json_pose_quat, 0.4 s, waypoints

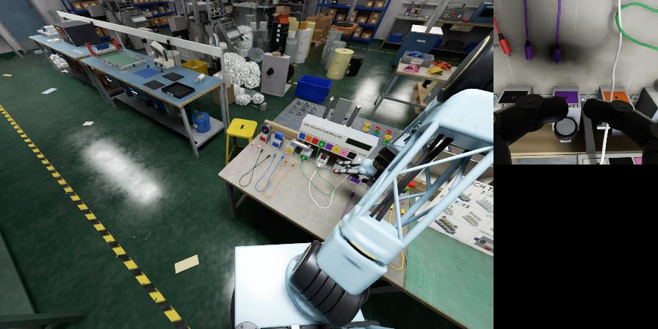R 512 -444 164, 22 -11 -97, 62 78 6, 15, tips 0 -20 158, 30 124 157, 0 18 160, -30 125 157. Base. Camera 17 200 901, 65 -3 -76, -5 -100 0
{"arm": {"position": [0.512, -0.444, 0.164], "rotation": [0.123, 0.328, 0.936, -0.014], "gripper": 0.015, "thumb": [0.000, -0.020, 0.158], "index": [0.030, 0.124, 0.157], "middle": [0.000, 0.018, 0.160], "ring": [-0.030, 0.125, 0.157]}, "base": [0.000, 0.000, 0.000]}

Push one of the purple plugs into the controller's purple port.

{"arm": {"position": [0.491, -0.464, 0.068], "rotation": [0.112, 0.346, 0.932, -0.013], "gripper": 0.014, "middle": [0.000, 0.019, 0.160]}}
